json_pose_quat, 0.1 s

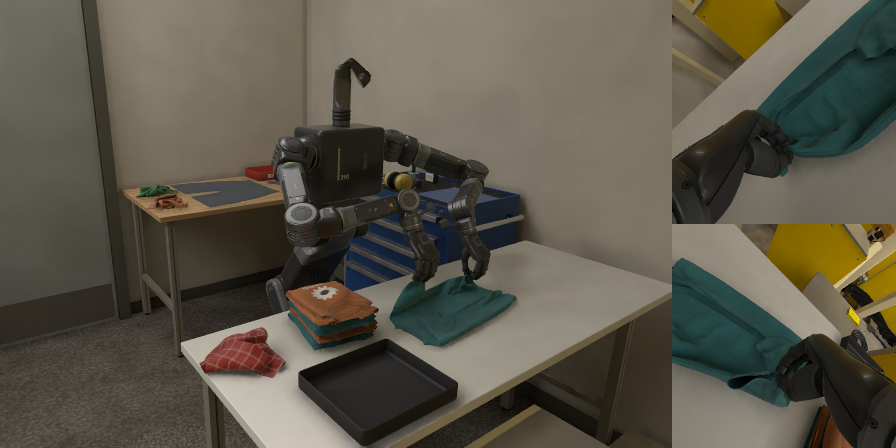R 462 -50 918, -19 -2 -98, 98 7 -19, 0, tips 16 44 122, 22 58 125, 4 55 124, -13 53 122, -28 55 109. L 435 205 849, -19 -1 -98, -98 -4 19, 0, tips 17 -42 123, 21 -57 125, 4 -55 125, -13 -51 122, -27 -53 110. Base. Camera 1399 -1066 1482, -77 57 -29, 60 80 2
{"right": {"position": [0.462, -0.050, 0.918], "rotation": [0.061, -0.679, -0.728, 0.073], "gripper": 0.000, "thumb": [0.016, 0.044, 0.122], "index": [0.022, 0.058, 0.125], "middle": [0.004, 0.055, 0.124], "ring": [-0.013, 0.053, 0.122], "little": [-0.028, 0.055, 0.109]}, "left": {"position": [0.435, 0.205, 0.849], "rotation": [0.069, 0.719, -0.689, -0.063], "gripper": 0.000, "thumb": [0.017, -0.042, 0.123], "index": [0.021, -0.057, 0.125], "middle": [0.004, -0.055, 0.125], "ring": [-0.013, -0.051, 0.122], "little": [-0.027, -0.053, 0.110]}, "base": [0.000, 0.000, 0.000]}

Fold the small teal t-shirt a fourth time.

{"right": {"position": [0.490, -0.047, 0.915], "rotation": [0.068, -0.675, -0.731, 0.080], "thumb": [0.017, 0.054, 0.118], "index": [0.021, 0.050, 0.122], "middle": [0.004, 0.054, 0.123]}, "left": {"position": [0.441, 0.206, 0.848], "rotation": [0.077, 0.721, -0.685, -0.070], "thumb": [0.017, -0.054, 0.118], "index": [0.021, -0.048, 0.122], "middle": [0.005, -0.052, 0.123]}}
